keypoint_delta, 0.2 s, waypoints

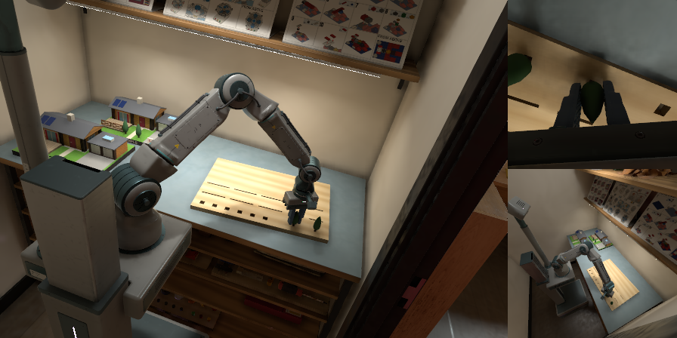R 271 811 925, 0 100 0, -96 0 -28, 24. Base. Camera 854, 8 55 83, 99 -15 0

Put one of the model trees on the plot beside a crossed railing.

R485474503478499495522499508 B500500500
